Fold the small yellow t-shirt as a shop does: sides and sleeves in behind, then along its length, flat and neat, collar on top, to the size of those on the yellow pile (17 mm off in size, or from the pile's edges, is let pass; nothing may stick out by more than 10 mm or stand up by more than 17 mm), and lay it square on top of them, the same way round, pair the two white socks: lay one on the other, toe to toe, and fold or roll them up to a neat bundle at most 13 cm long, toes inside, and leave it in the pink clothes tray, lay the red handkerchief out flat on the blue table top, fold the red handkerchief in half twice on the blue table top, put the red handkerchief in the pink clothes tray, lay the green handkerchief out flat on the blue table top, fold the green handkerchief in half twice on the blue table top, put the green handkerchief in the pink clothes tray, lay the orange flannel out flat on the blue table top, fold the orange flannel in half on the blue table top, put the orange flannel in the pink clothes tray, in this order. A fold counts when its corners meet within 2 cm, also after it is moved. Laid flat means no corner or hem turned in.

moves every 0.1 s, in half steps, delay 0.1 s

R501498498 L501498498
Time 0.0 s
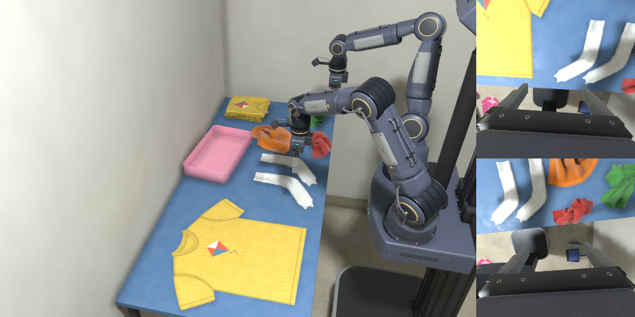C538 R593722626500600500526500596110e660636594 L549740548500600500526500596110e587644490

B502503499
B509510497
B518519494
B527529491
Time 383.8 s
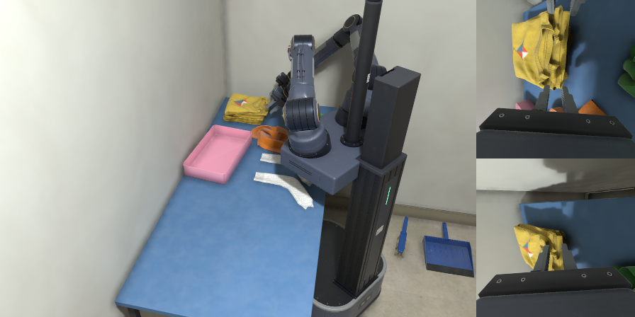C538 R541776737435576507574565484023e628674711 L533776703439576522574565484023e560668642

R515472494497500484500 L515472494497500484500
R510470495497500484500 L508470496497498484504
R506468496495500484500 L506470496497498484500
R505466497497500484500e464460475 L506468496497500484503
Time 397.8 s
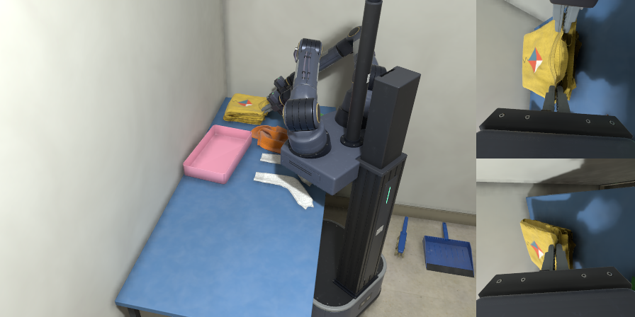C538 R532780736423564505563577486003e635693715 L525780707433563539563577486004e568676644

R489498501 L489500501
R489498501 L489500501
R489500501 L489498501
R489500501 L489500501
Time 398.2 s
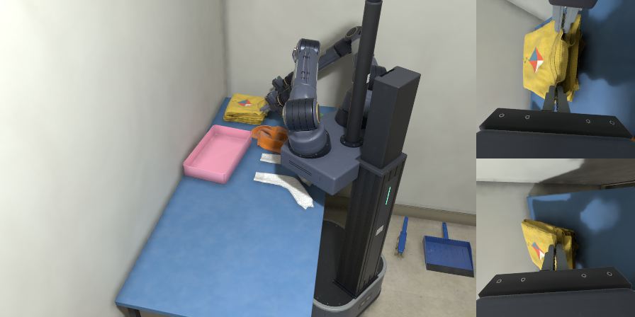C538 R530780736423564505563577486003e633693715 L523780708433563539563577486004e566676644

R489498501 L492500499
L494500498
hold
hold
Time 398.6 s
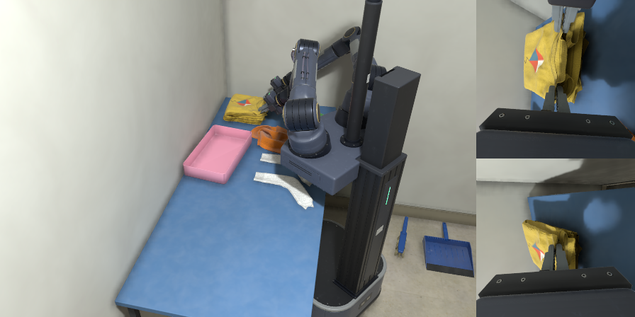C538 R529780737423564505563577486003e632693715 L521780708433563539563577486004e566677644

hold
R499498497
hold
L499498497
R496496499 L494496498
R492494499 L492494499
R489494501 L489496501
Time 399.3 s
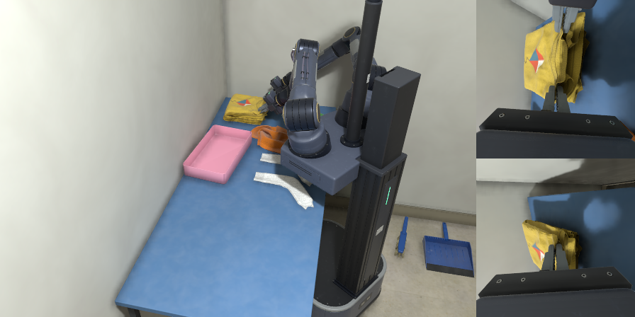C538 R528780737423564505563577486003e631693715 L521780708433563539563577486004e565676644

R489496501 L489496501
R489496501 L489496501
R489496501 L489494501
R489496501 L487496500
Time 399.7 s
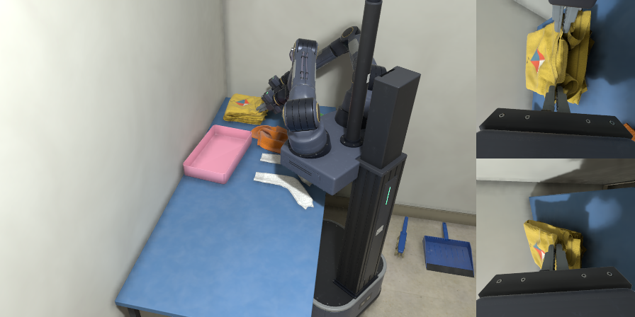C538 R526779738423564505563577486003e629693715 L519780709433563539563576486004e564676645

R489496501 L487496500
R492496499
hold
R501498498
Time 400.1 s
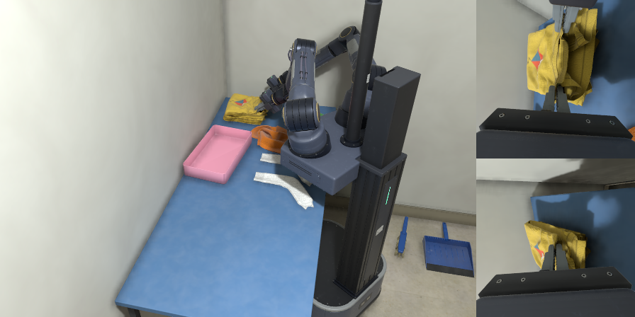C538 R524779738423564505563577486003e627692715 L517779709433563539563576486004e563676645

hold
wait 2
R503498497 L503500497
R508500494 L508500496
R512500496 L512500496
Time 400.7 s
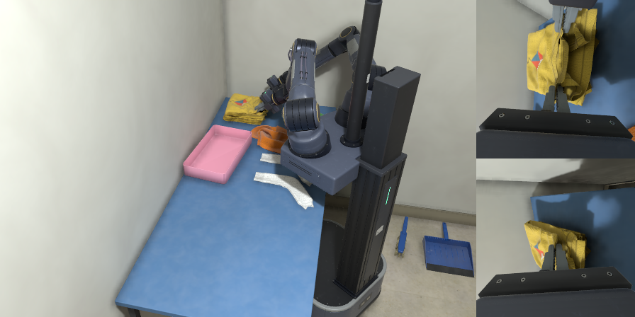C538 R525779738423564505563577486003e628693715 L517779709433563539563576486004e563676645

R512498496 L513500494
R511498493 L511500493
R511500493 L510500495
R510500495 L510500495
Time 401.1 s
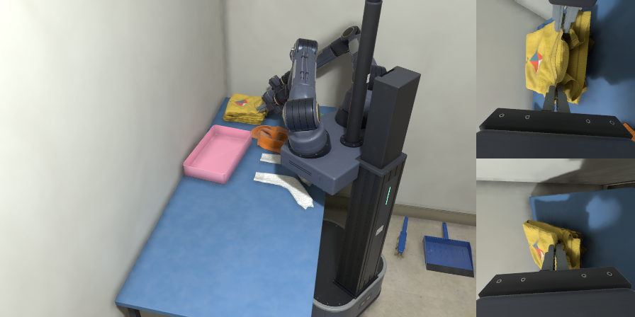C538 R527780737423564505563577486003e630693715 L520780709432563539563577486004e565676644

R510500495 L510500495
hold
L503498497
hold
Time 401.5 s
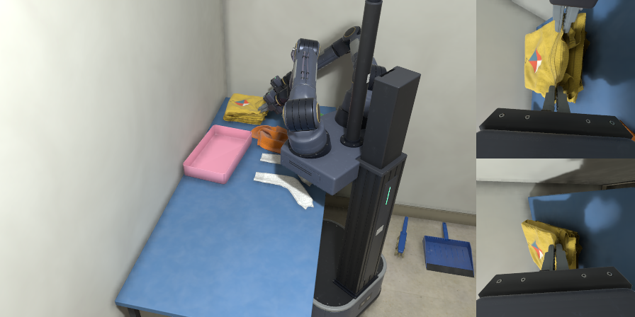C538 R528780737423564505563577486003e632693715 L521780708433563539563577486004e566676644

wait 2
R503500497 L501502496
R506502496500500500506 L504502495502500501505
hold
R501496498500500500510 L501496498500500500509
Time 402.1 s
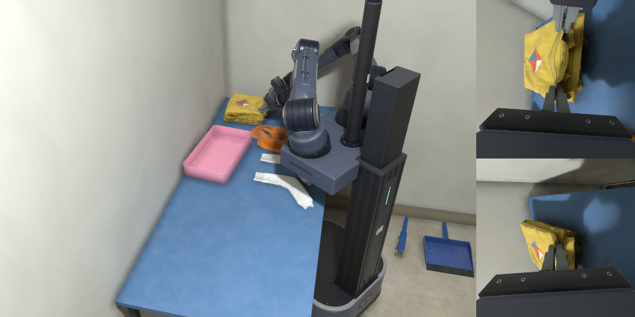C538 R529780737423564505563577486003e632693715 L522780708432562540563577487004e567676644

R496492499 L498494499
R496492499500500500515 L496494499501500498505
R497494497 L497494497
R496494499 L496494499
